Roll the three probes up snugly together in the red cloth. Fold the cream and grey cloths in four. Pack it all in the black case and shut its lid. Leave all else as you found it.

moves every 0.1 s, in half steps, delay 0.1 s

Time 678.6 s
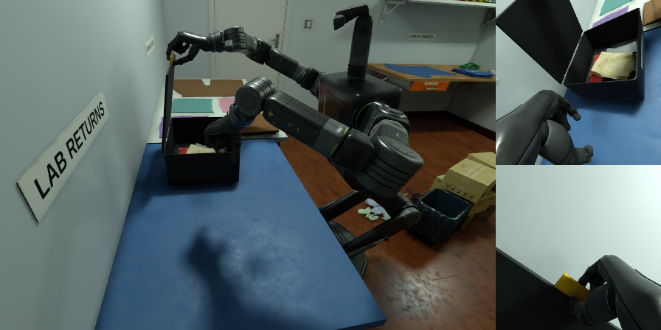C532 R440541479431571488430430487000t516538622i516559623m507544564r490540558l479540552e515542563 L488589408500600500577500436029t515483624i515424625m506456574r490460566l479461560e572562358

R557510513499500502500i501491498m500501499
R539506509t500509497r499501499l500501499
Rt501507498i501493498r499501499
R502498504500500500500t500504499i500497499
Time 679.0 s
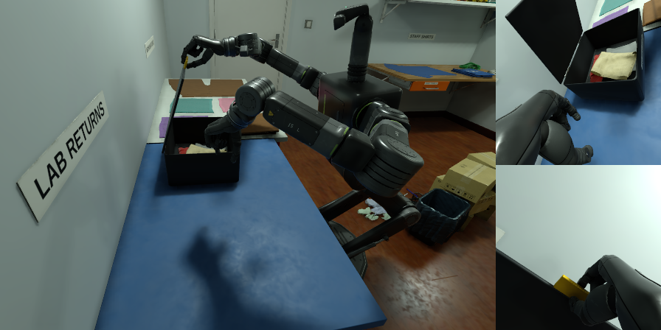C532 R451543481429570487432428488000t516538622i516557623m507545562r490541557l478541551e516542567 L488589408500600500577500436029t515483624i515424625m506456574r490460566l479461560e572562358

Rt500502500i500499500r500502499
Rt500500501i500501500m500499502r500501500l500500501
R516502505t500499501i500502501m500499503r500500502l501499502
R539512509499500502500t499498501i499502501m500499504r500499504l501499503
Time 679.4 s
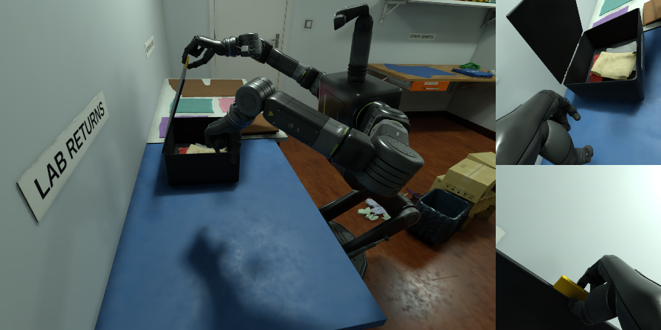C532 R451543481429570487432428487000t516537623i516559624m507545563r490543556l478542551e516542568 L488589408500600500577500436029t515483624i515424625m506456574r490460566l479461560e572562358

R560524512500500504500t499499500m500499505r500499504l501499503
R568532515500500504500t499494501i499503501m499500508r500498507l501498504e507506520
R566534514500500504500m499500507l501497504
R551530512498500503500i500502500r500499505l500498503
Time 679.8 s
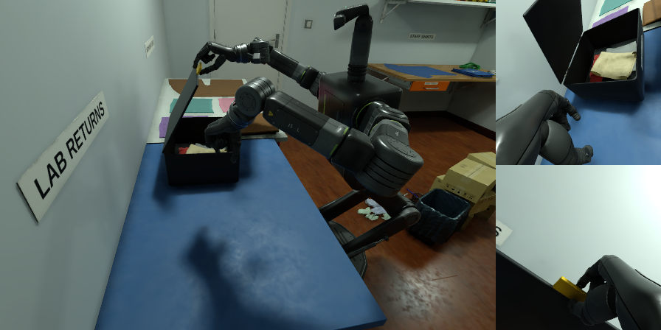C532 R462548483428568487433426488005t515533624i515562626m506543571r490540563l479539556e517543571 L488589408500600500577500436029t515483624i515424625m506456574r490460566l479461560e572562358

R529518506499500502500m500500502r500500502l500500502
hold
Rt501500499
R501498503l500501501
